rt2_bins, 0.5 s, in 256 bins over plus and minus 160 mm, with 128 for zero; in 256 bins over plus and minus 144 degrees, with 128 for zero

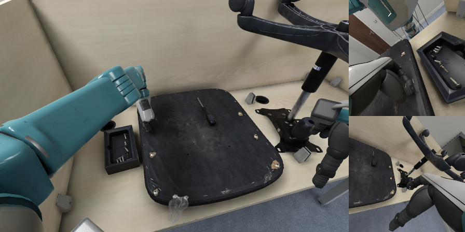R 426 -85 346, 0 0 -100, 100 0 0, 96, tips 15 -12 123, 21 106 124, 4 106 125. L 503 387 65, 0 1 -100, 50 87 0, 0, tips 23 -38 106, 20 -49 105, 7 -45 63. Camera 146 42 596, 63 37 -68, 51 -86 0

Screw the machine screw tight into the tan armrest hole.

0 128 128 128 128 128 128 0 128 128 128 128 128 128 128 128 128 127 129 129 128 128 128 255 128 127 128 128 129 128 128 128 128
